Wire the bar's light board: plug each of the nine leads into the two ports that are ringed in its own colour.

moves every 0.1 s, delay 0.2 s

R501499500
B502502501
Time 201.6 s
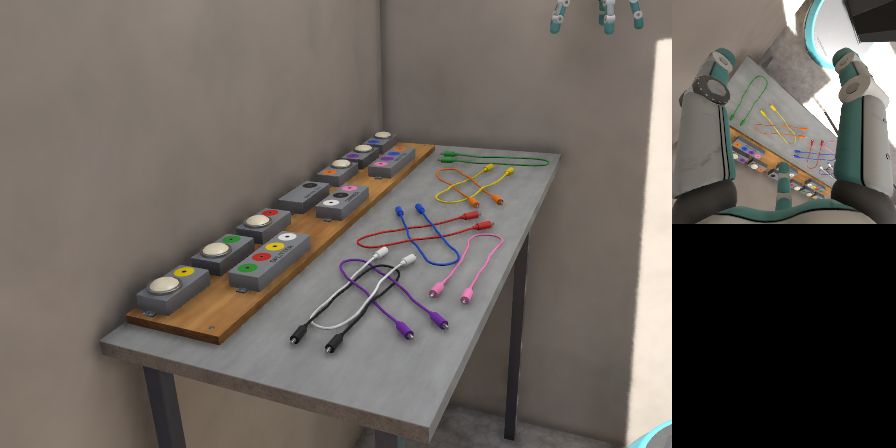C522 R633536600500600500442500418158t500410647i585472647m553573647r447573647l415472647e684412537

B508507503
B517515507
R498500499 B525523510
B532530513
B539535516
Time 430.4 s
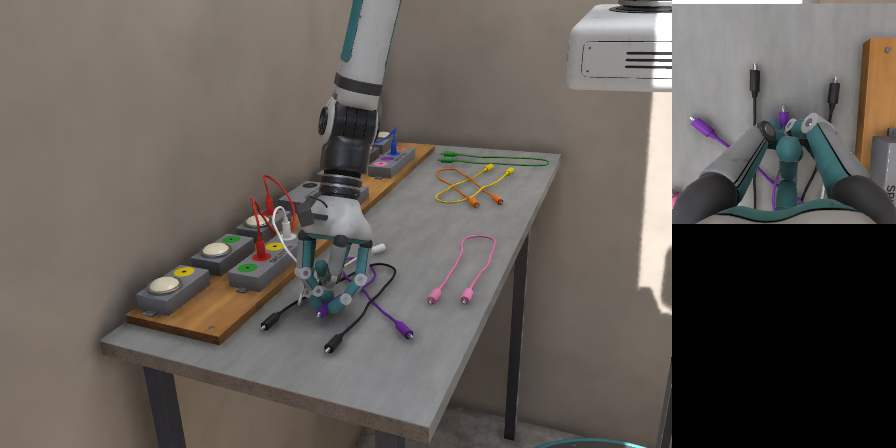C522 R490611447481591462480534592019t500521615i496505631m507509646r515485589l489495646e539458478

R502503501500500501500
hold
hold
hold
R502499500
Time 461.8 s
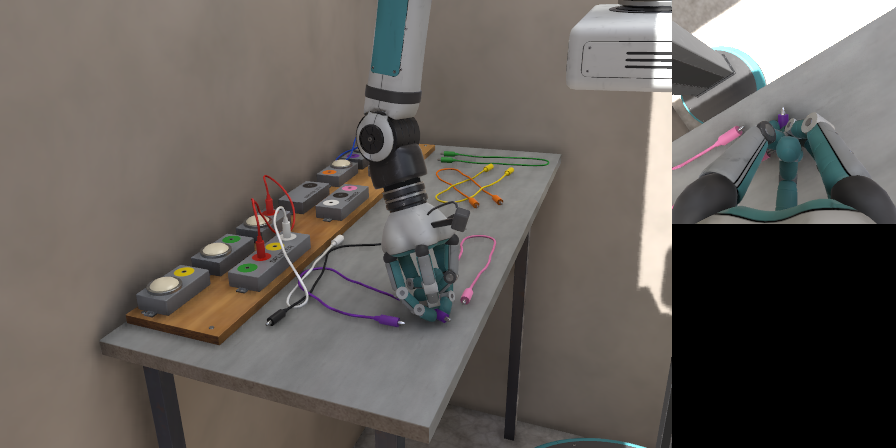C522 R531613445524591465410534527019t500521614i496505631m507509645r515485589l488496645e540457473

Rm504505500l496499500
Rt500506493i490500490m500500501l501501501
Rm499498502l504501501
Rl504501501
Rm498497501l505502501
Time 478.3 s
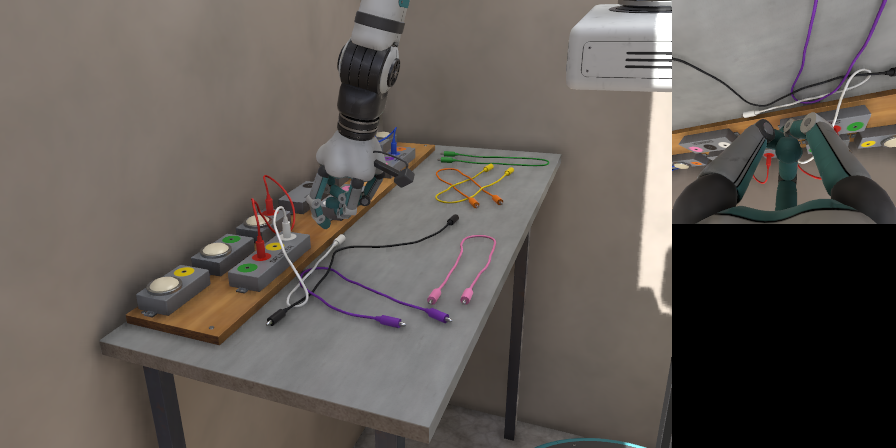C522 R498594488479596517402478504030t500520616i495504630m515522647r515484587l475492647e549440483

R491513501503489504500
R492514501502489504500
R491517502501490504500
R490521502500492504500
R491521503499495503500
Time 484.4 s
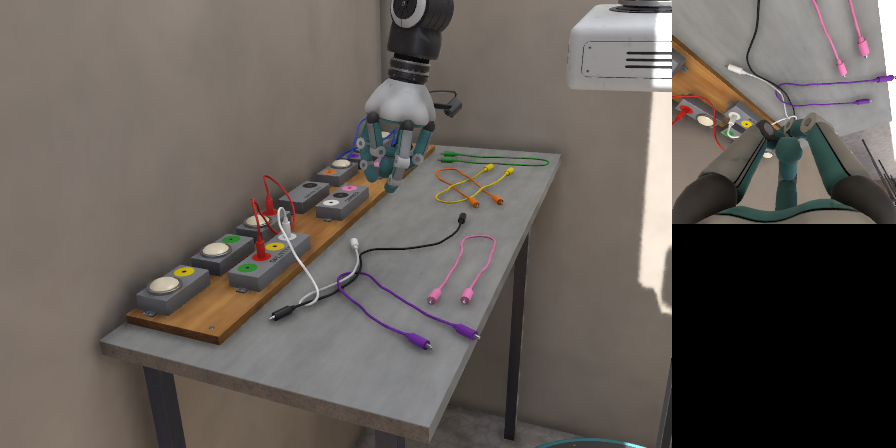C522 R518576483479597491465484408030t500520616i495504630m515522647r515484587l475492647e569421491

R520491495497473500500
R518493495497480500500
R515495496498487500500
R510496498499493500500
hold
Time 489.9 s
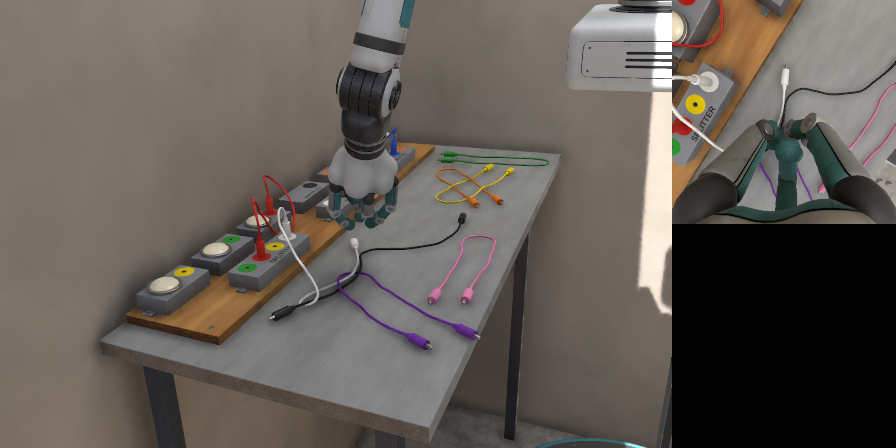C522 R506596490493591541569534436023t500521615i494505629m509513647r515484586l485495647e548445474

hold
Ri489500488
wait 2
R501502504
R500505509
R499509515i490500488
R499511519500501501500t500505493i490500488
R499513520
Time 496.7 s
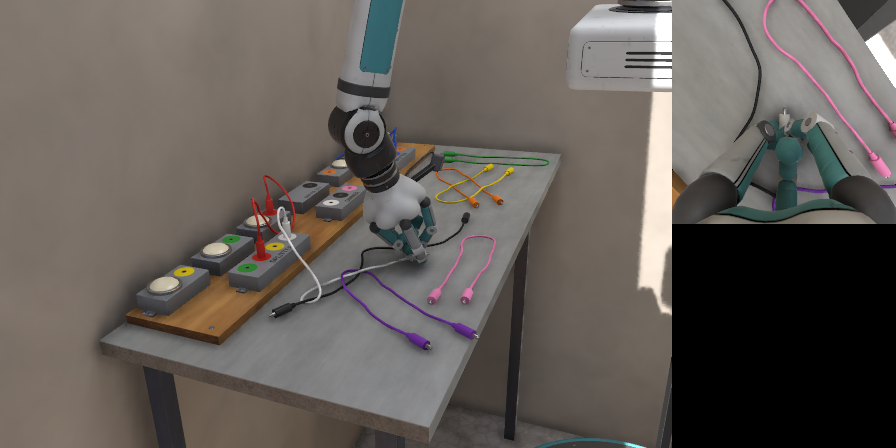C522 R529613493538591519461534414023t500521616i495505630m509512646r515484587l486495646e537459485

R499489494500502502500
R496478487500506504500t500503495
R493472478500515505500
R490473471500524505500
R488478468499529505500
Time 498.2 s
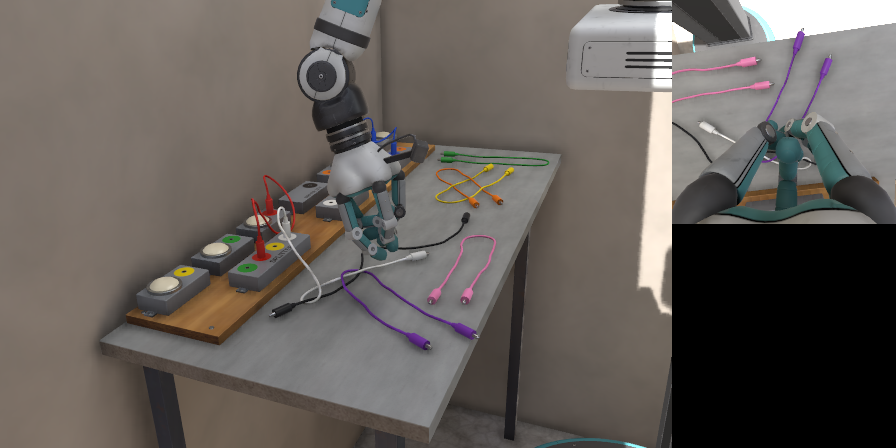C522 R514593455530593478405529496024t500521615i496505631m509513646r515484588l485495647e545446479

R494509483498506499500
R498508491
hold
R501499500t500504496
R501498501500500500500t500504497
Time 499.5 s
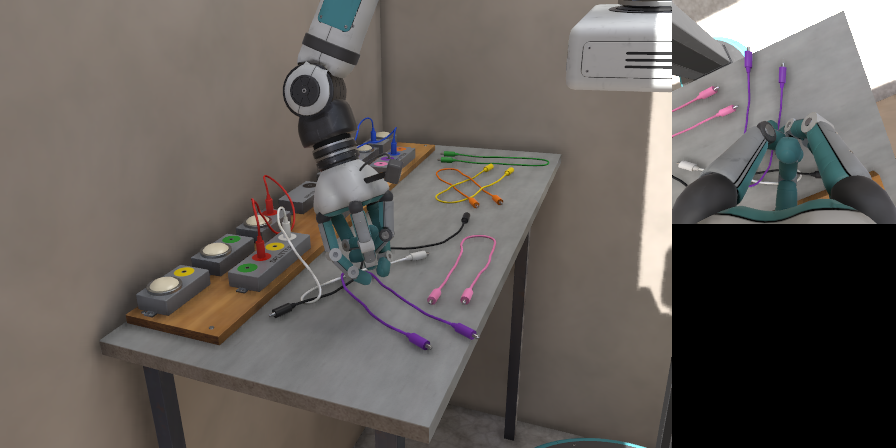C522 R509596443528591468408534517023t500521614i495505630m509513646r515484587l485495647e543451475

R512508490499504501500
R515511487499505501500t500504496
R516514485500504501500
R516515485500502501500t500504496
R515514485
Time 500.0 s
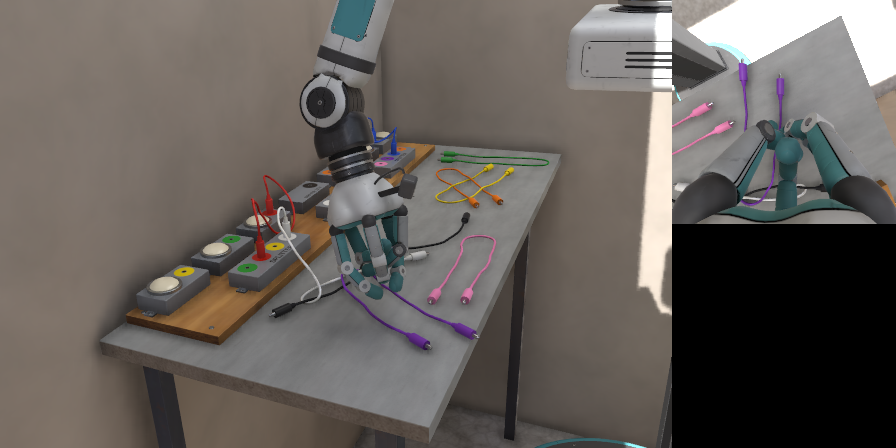C522 R514600438524591466408533522024t500521615i495505630m509513646r515484587l485495647e543452473

R515514486500499500500
R514516488501497499500t500503495
R512516489500496498500
R508514493500498499500
R504511498
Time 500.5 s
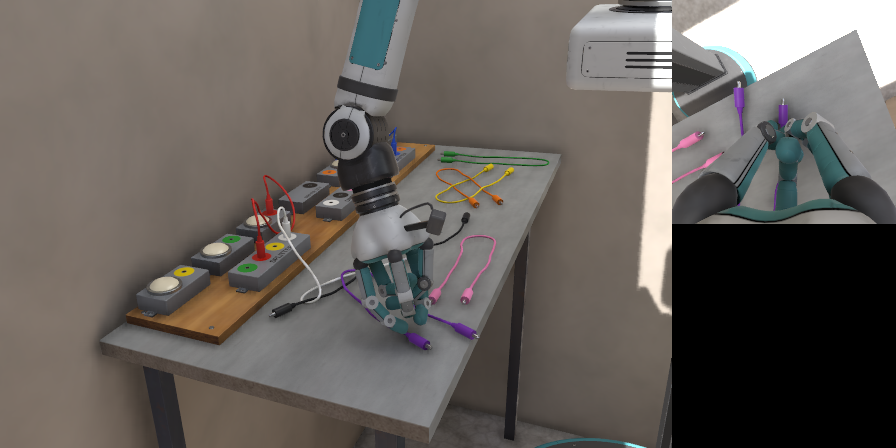C522 R521609431525591467408533521024t500521614i495505630m509513646r515484587l485495647e543457466

R501508501
R500506501t500504496
Rt500504497m500501501l499502501
Rm499504503l497504502
R502503500m499506504l494506503
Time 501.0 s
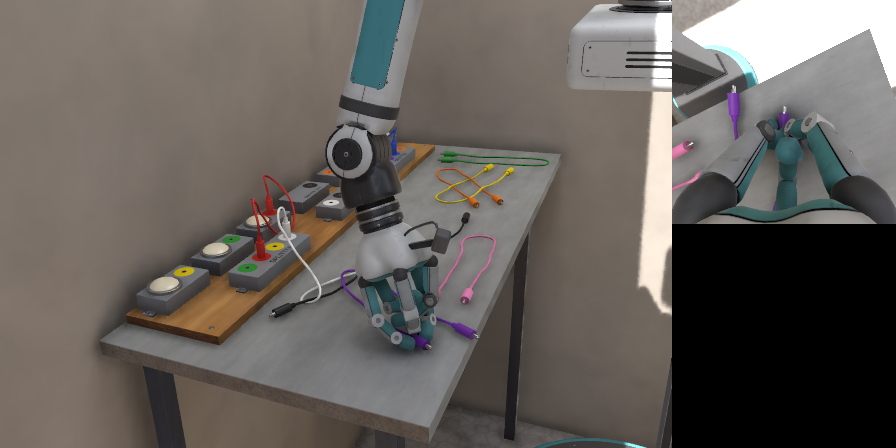C522 R522614429526591467408534520023t500521615i495505630m510511645r515484587l487493646e541462464

Rm498508504l492508503
Rm499511504l490510502
Rt500506489i491500492m492497499l505511499
Ri490500490m488488490l515510490
hold
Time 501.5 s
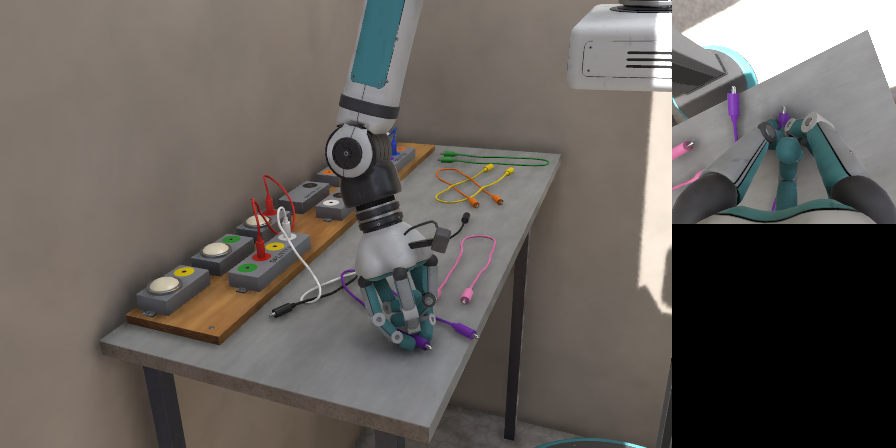C522 R522613429526591467408534520022t500521615i496505631m508511646r515484587l486494646e541462464

Rm489491491l510508492
Rm489494492l508509493
Rm489494493l507509494
Rm489495494
Rl507509495
Rt500505491
Rl507508496
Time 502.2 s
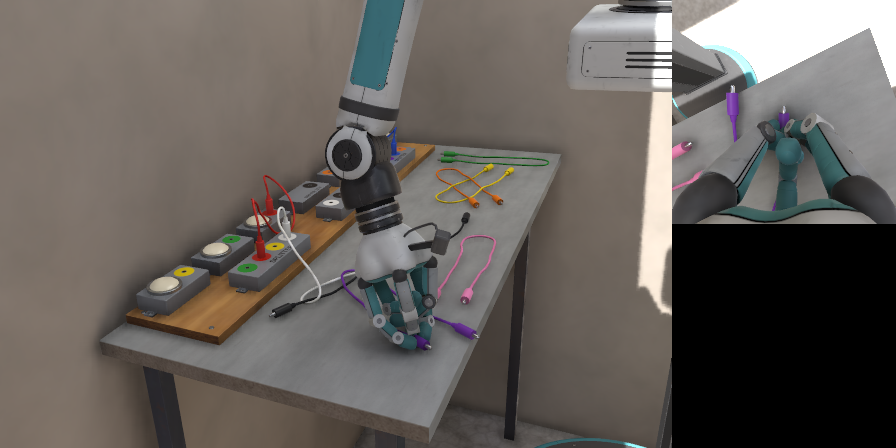C522 R522614429526591467408534520021t500522612i495505630m508508645r515484587l489495644e541462464

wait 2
R502499501
R502495501
R499487501499500501500
R495478502499501502500t500506491m490492493l509507494
R491469505499503503500t500506491m490491492l512507493
R490464507499504504500m490490492l512507492
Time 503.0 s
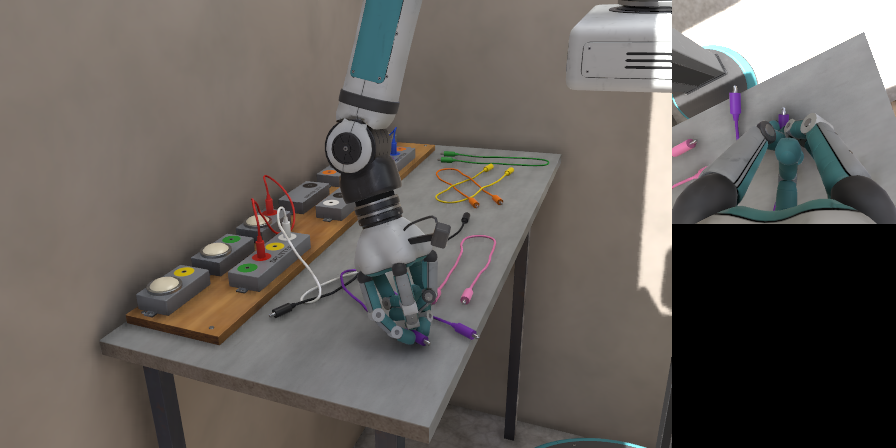C522 R521611429525591467408533520021t500521612i495505630m506510645r515484586l487497646e542460464

R489462510499506504500m489489491
R489462513500508504500t500506492
R490464517501512503500t500506491m489489490l512507492
R491465519501516503500
R492467523502520502500
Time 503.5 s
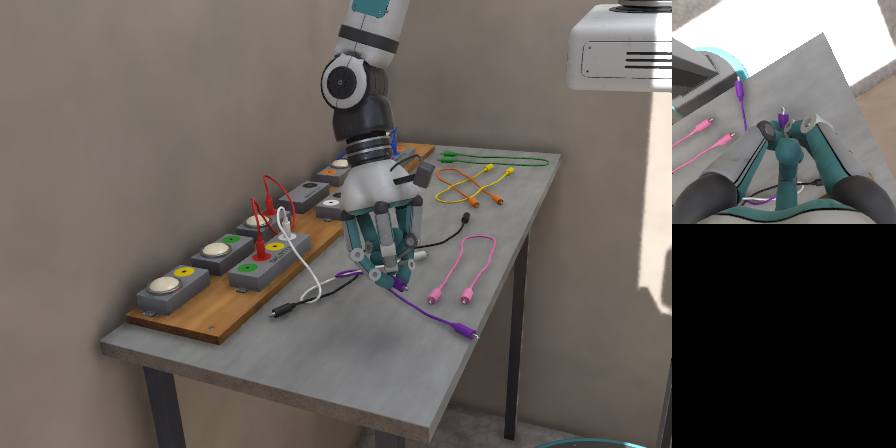C522 R515592434515592464408527530021t500521613i494505630m507509645r515484586l487497646e548445470

R492469526502523502500
R493471528502526501500
R494473530502529500500
R495476532502531500500
R496479534502533500500
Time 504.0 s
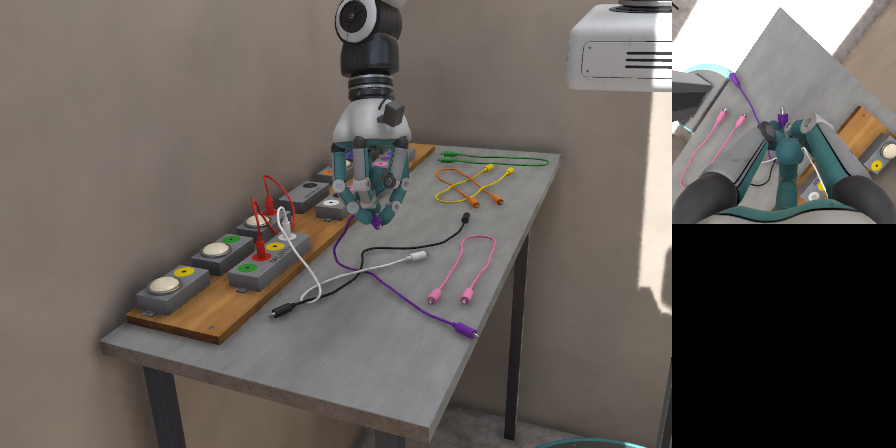C522 R510576448497593464428523565020t500522613i495505630m507509645r515484586l487497646e560430480

R497482534501534500500
R498484534500534500500
R498487535500534500500
R499489535500534500500
R500491534499534501500
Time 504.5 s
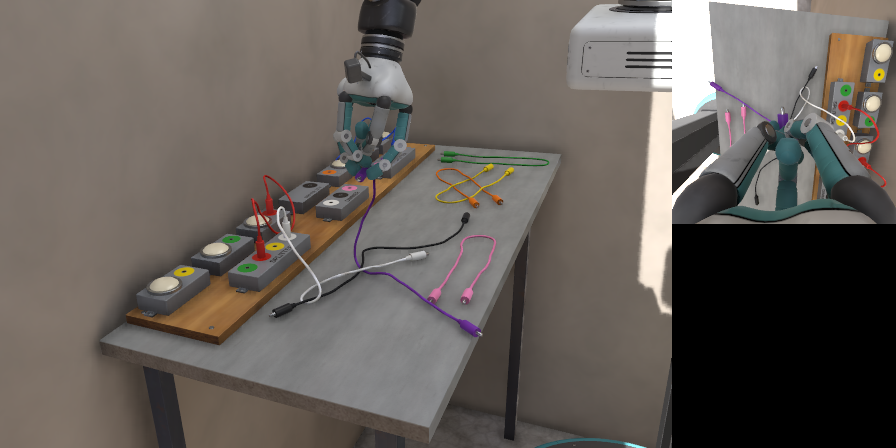C522 R507566466478594473479522595020t500522612i495505630m507508645r515484586l487497646e571420488

R501492534498534501500
R501494535498534501500
R501496535498534501500
R502498535498534501500
R503500535497534502500
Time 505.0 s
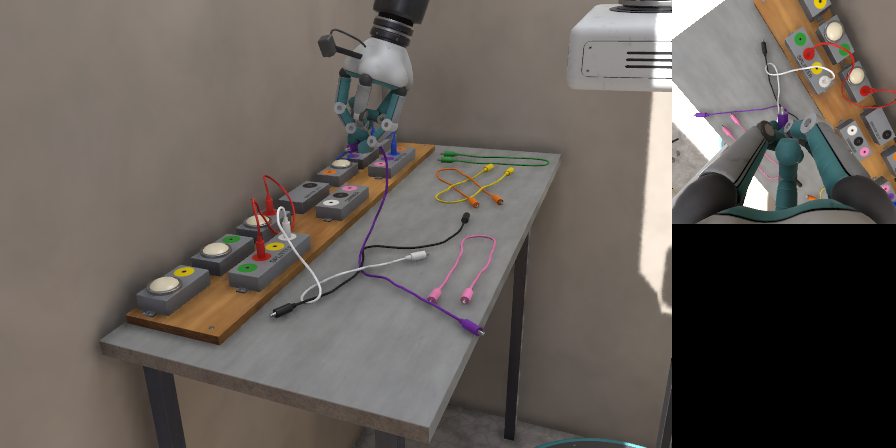C522 R505562484465593489539526588020t500521613i494505630m507508645r515484586l487497646e579415492

R503501535497534502500
R504503535497534503500
R505505536498534503500
R505507536498534504500
R505509537497534504500
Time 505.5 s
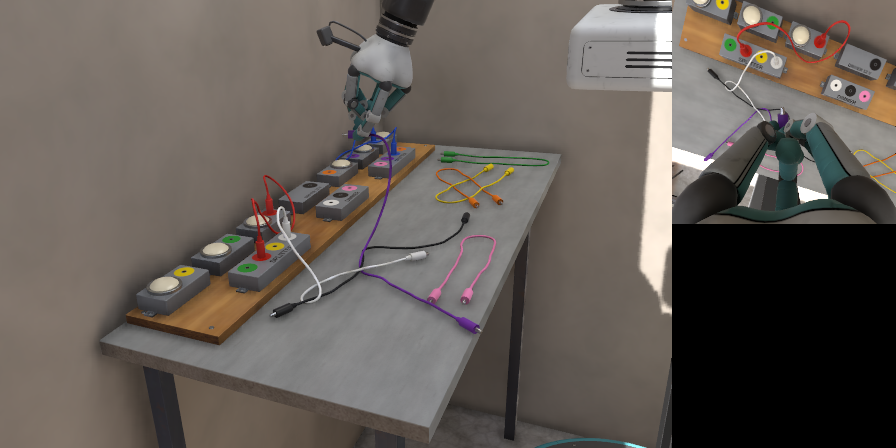C522 R506562503460591508582532547020t500522613i495505630m507509645r515484586l487497646e580415495

R506511537497534504500
R507514537498533504500
R508516536499532504500
R508518534500530504500
R509521533500528503500
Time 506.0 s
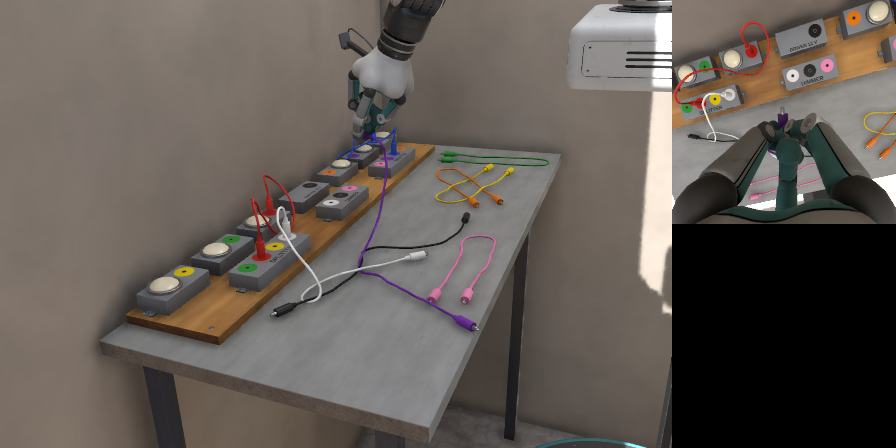C522 R509568523465590527592539490020t500522612i495505630m507509645r515484586l487497646e573418500

R510524531500525502500
R511525529500522502500
R512528526501519501500
R512530524501517500500
R512532521500513498500
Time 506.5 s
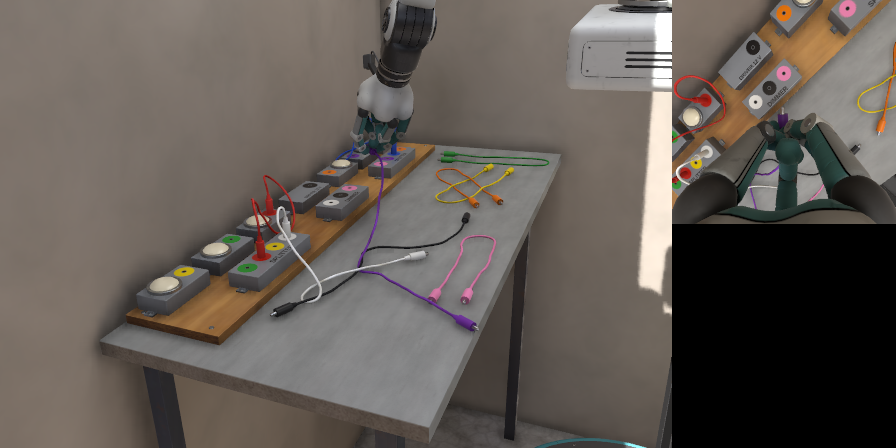C522 R514581540477588540575543450020t500522613i495505630m507509645r515484586l487497646e562428506

R513533518499510497500
R514535514499507496500
R514536511499504496500
R514537507499503495500
R514535504499502495500
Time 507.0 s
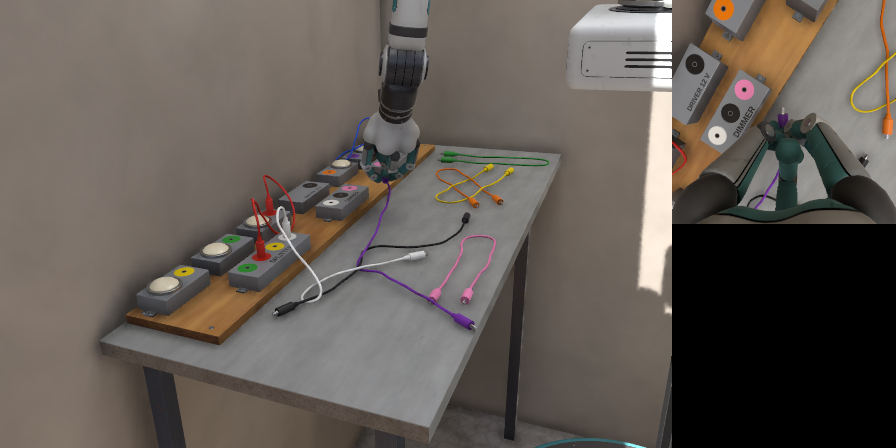C522 R520599550490590543566539435020t500522613i494505630m507509645r515484586l487497646e550442515

R509524502
R504512501
R501505500
R502503500
hold
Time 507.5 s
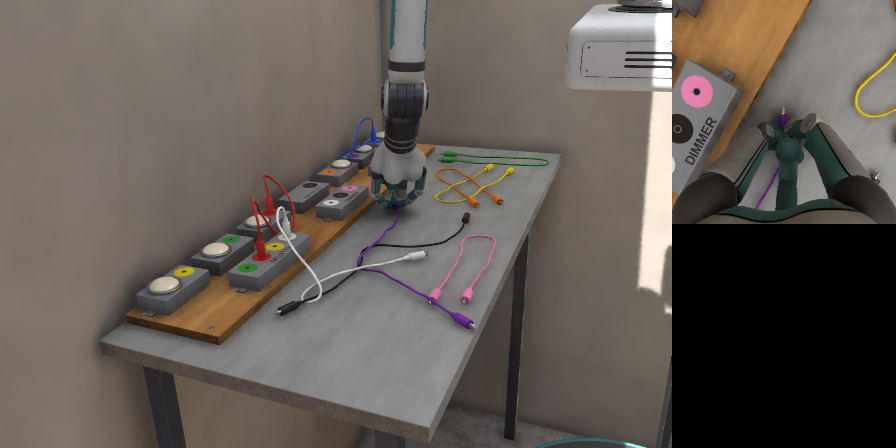C522 R525613551495590542566535433020t500522613i495505630m507509645r515484586l487497646e544455519

hold
hold
Rt500502499i490500489m505507500l497499500
Rt500502498i490500489l495498500
Rm505507500l494498500
Rl497499500
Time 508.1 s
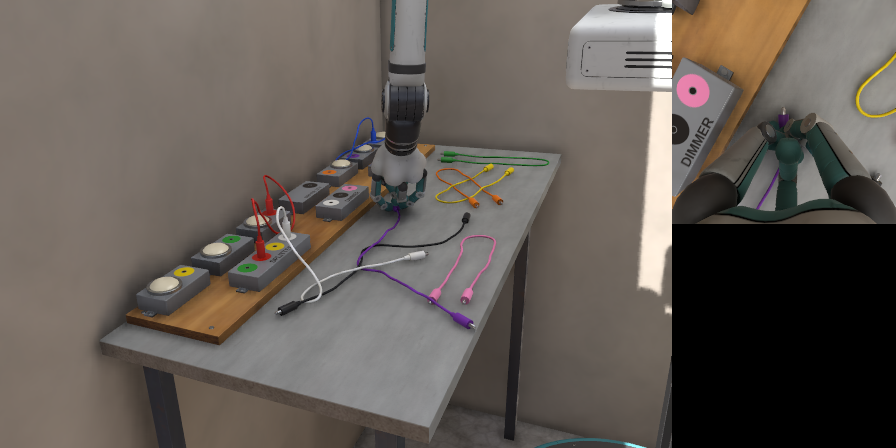C522 R525613551495590542566535433022t500521613i495504631m509511644r515484587l486496646e543456520

Rt500503498m500500501l500500501
Rm498498501l502500501
Rt500503498l503501501
Rt500503498l504501500
Rm499499500l504501500
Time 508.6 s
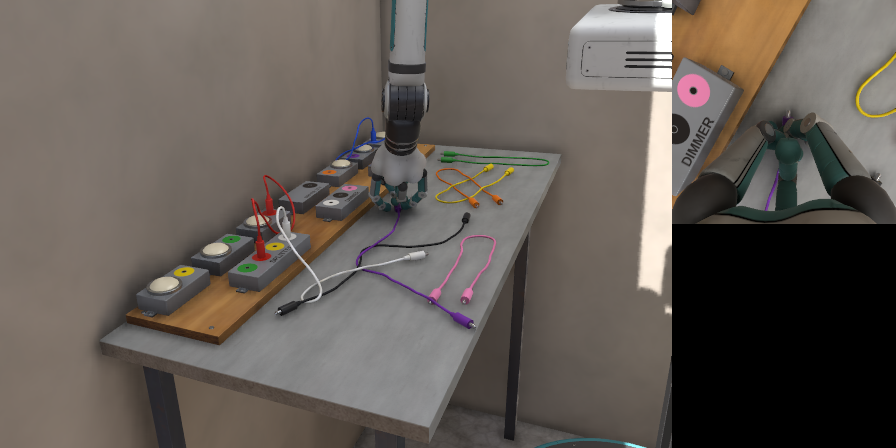C522 R525613551495590542566535433025t500521615i495504630m511515645r515484586l484495646e543456520

Rl503501500
Rl499500500
Rt500502496i490501489l497500500
R501497500l495499499
R500487498499495499500l498499500
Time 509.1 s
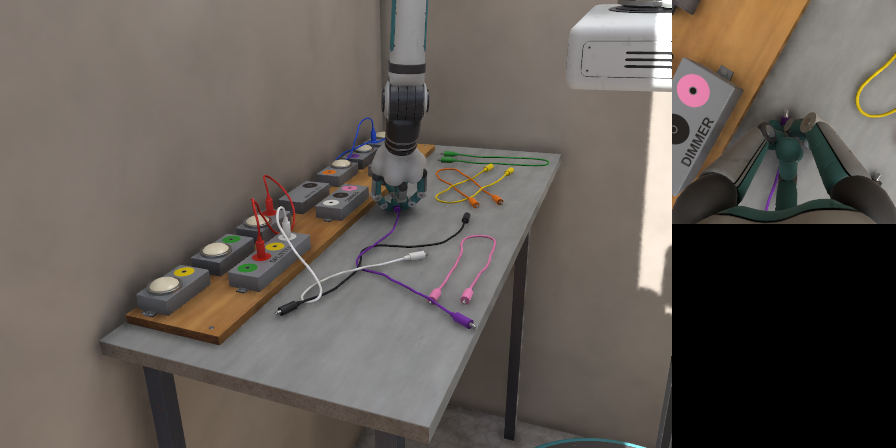C522 R525613551495590542566535433024t500521615i495504631m510514645r515484587l487496647e543456520

R499477496498488498500t500503497
R499474496498479495500m500500501
R499476496497471493500t500503498
R498479496497467492500i490501489
R498481496497467492500
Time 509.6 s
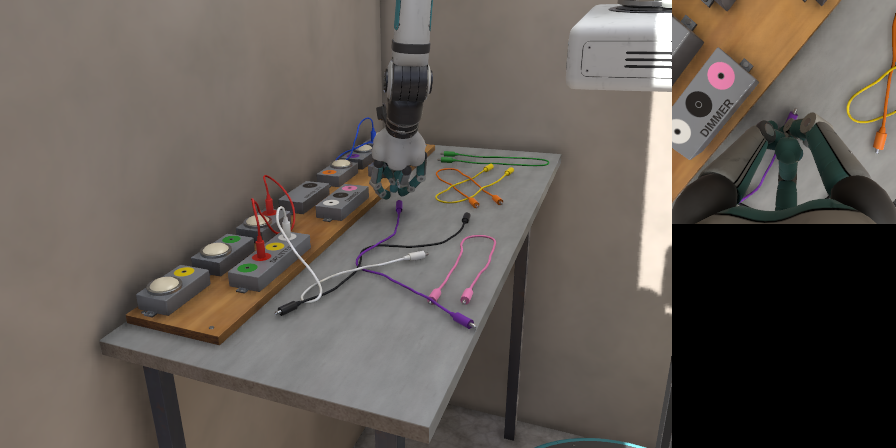C522 R524604550491592539581529449024t500521616i495504631m510514646r515484587l484495646e547448519

R499482496498467492500
R499483496498466493500
R499484496499466494500t500503496i490501489
R499485496499466494500
R499485496500466495500
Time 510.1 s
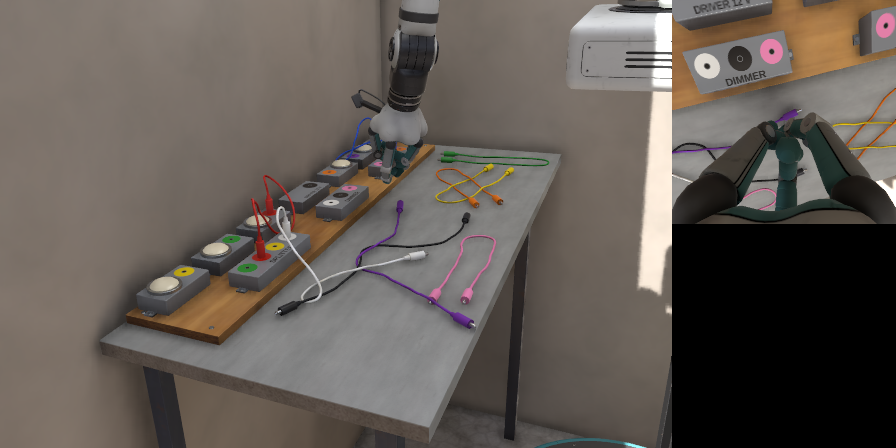C522 R522595547484595527599515506024t500521615i495504632m510514646r515484587l485495646e556438520

R499486496500466496500
R499486496501466496500
R498486497501466497500
R498486497502466497500t500503497
R499487497502466498500
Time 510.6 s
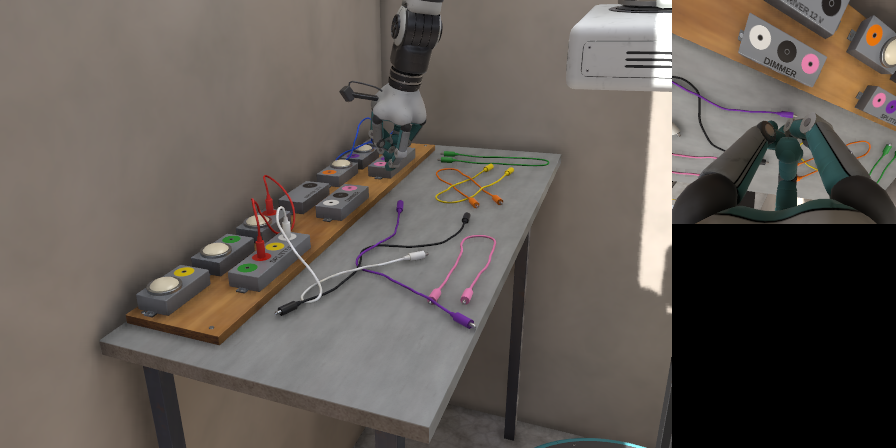C522 R520588544479596516577507563024t500521616i495504631m510514646r515484587l485495646e563431520

R499487496502466498500
R499487496502466499500i490501489
R499487496503466500500
R499488496503466501500t500502496i490501489
R499488496503465501500
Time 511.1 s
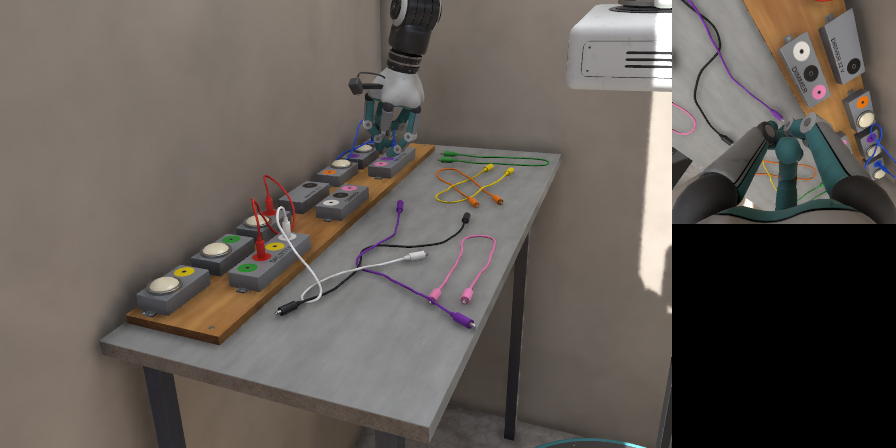C522 R519581542476597505525501597024t500521615i495504631m510514646r515484587l485495646e568426520

R498487497503465501500
R499488497504466501500
R499488496504466501500t500503497
R499488496504466502500
R498488497504466502500t500503497
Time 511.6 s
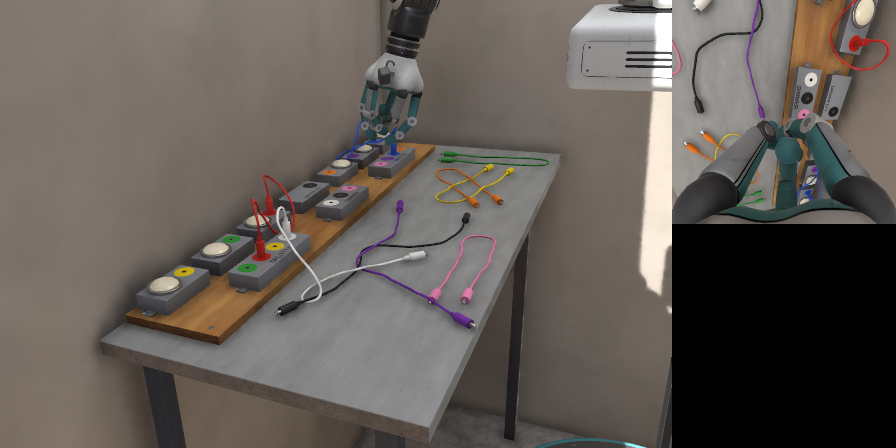C522 R518575539474597496463494593024t500521615i495504631m510514646r515484587l485495646e573423519

R498488497504466502500t500503497
R498488496504466503500t500503497i491501489
R499488496504466503500t500503497
R499488497504466504500
R498488497504466504500t500503496
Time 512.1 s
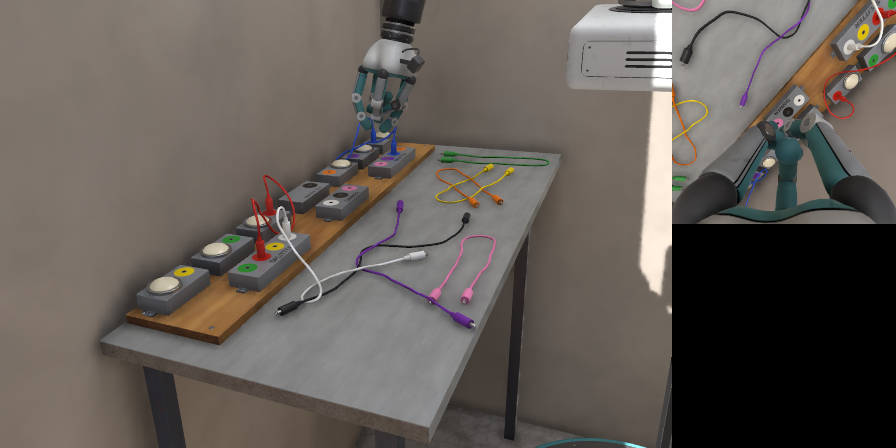C522 R516569537476596487416486553024t500521615i495504631m510514646r515484587l485495646e576421518

R498488496504466504500
R499489496504466504500
R499489496504466504500
R498488496504466505500
R498488496504467505500t500503497
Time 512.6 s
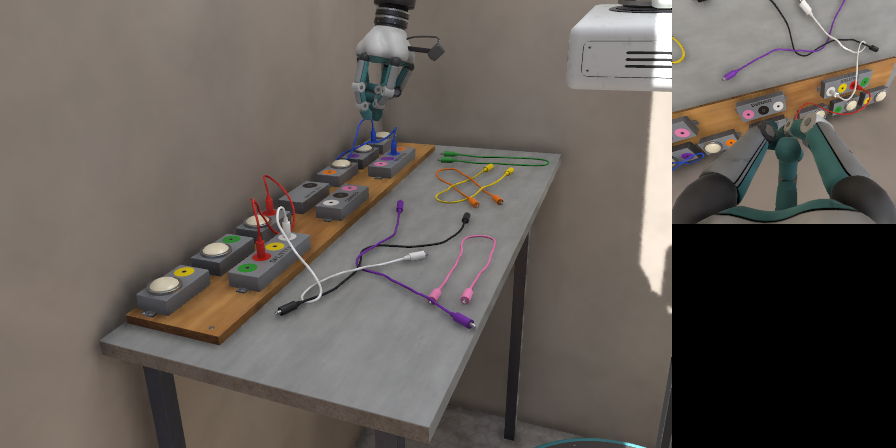C522 R515563535479596480403477492024t500521615i495504631m510514646r515484587l485495646e578419517

R499488496504467505500i490501488
R499488496503466505500t500503497
R498489496503466505500t500503497
R498489496503466505500
R498488496503466505500
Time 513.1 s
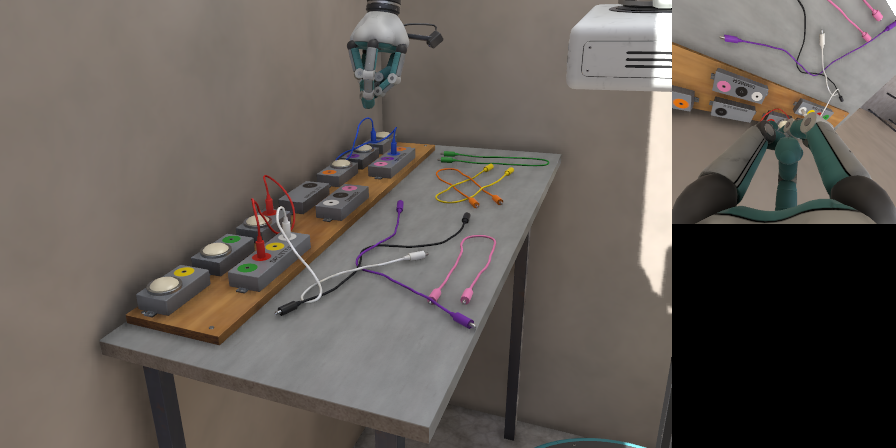C522 R514557532485596475429472436024t500521616i495504630m510514646r515483586l485495646e580418515

R499488496502466505500t500502496
R499488496502466505500i490501488
R498488496502467506500
R498487496502466506500
R498487495501466505500
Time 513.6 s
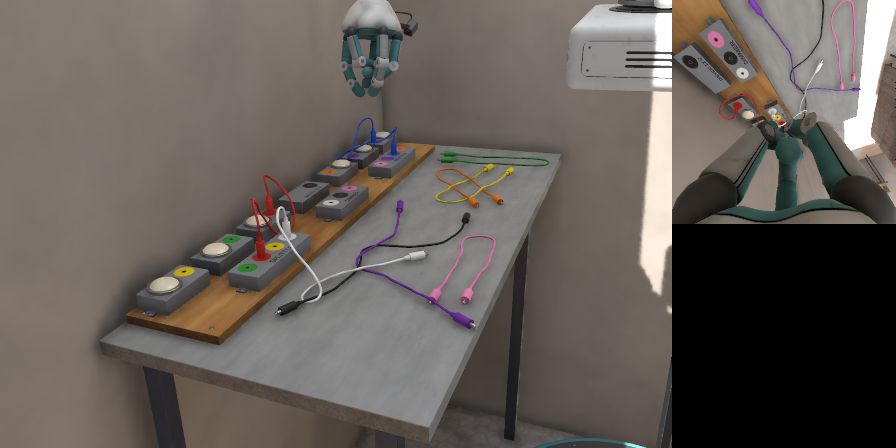C522 R512551530492596473483472406024t500521614i495504631m510514646r515484587l485495646e580418514

R498487495501466505500i490501488
R498487495501467505500t500503498
R498486495501470505500
R498487495501474504500t500503498
R498487495501481503500
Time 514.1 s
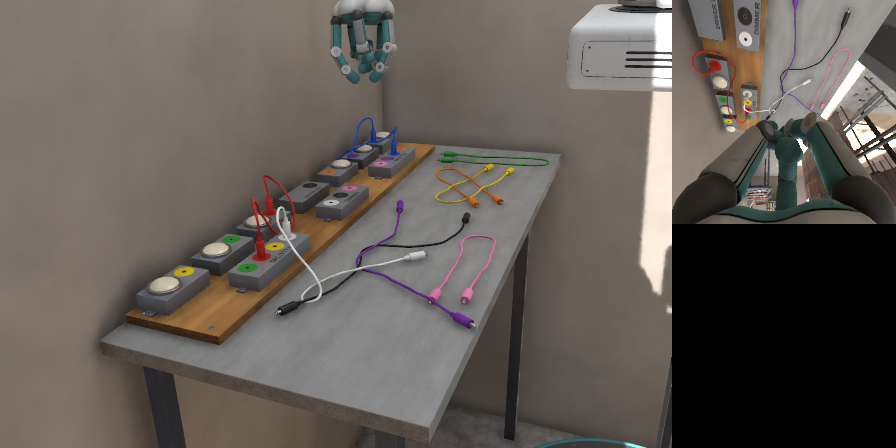C522 R511544527500596473543475413024t500521615i495504630m510514646r515483586l485495646e580417512

R498487495501487503500
R500491497500494502500t500502496
Ri490501488
hold
Ri490501488
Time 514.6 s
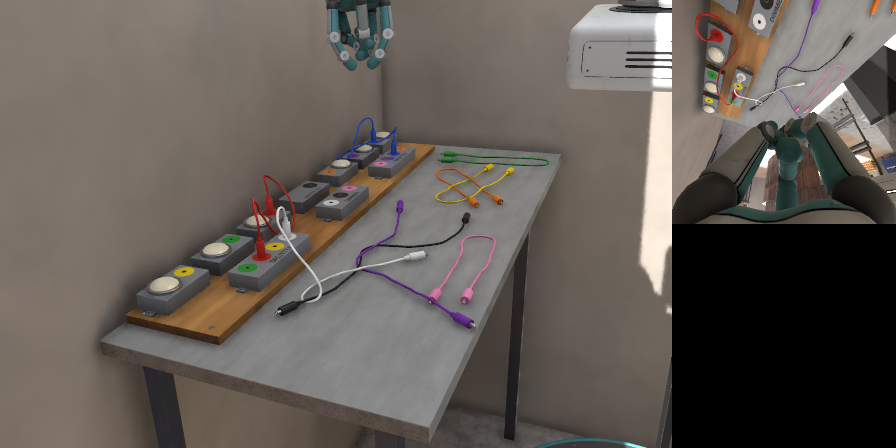C522 R509539525502597474565479427024t500521614i495504631m510514646r515484587l485495646e582415509

R501499501
hold
Rt500503498
hold
Rt500503498i490501489
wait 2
Rt500502496
Ri490501488
hold
Rt500503497
hold
Ri490501488
R502501499t500503497
R502508493500504495500t500503498
R501516486501509489500
